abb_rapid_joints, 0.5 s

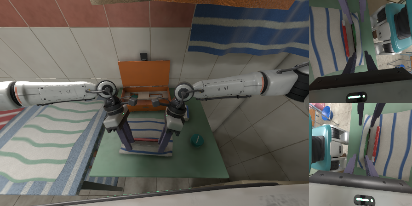R joints 89 34 -108 110 -66 63 -15, 302 -47 53, -39 31 -87, 89 -11 -44, 33. L joints 88 35 -106 103 -64 74 -34, 321 89 51, -45 -21 -87, -89 11 44, 33. Torso joints 370. Base. Head -4 49. Camera 148 -6 517, 66 -5 -75, -8 -100 0
T_ROB_R: MoveAbsJ [89.4,34.3,-107.8,109.7,-66.1,63.3,-14.7], vmax, fine, tool0;
T_ROB_R: g_MoveTo 32.7;
T_ROB_L: MoveAbsJ [88.0,35.1,-105.8,102.7,-64.4,74.5,-33.5], vmax, fine, tool0;
T_ROB_L: g_MoveTo 32.8;
Set_torso [370.3];
Set_base [0.0,0.0,0.0];
Set_head [-4.4,48.8];

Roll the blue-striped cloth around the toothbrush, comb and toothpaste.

T_ROB_R: MoveAbsJ [92.7,33.6,-108.5,107.7,-68.6,62.9,-15.4], vmax, fine, tool0;
T_ROB_L: MoveAbsJ [88.8,34.0,-104.9,99.5,-68.5,72.4,-35.5], vmax, fine, tool0;
Set_torso [371.9];
Set_base [-0.2,0.0,0.0];
